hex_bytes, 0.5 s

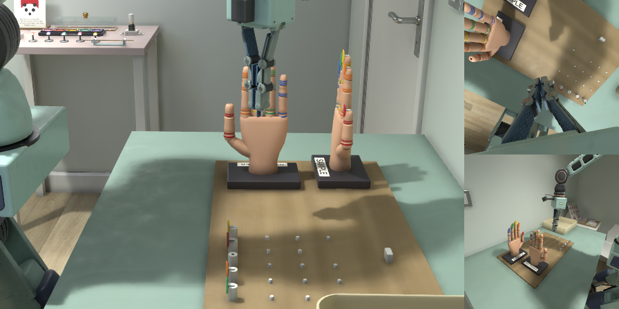R 45 318 1111, 0 100 0, 71 0 -70, 2. Base. Camera 546, 0 35 94, 100 0 0

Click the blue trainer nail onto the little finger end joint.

B7A6126197FF7F5C60FF9800800800
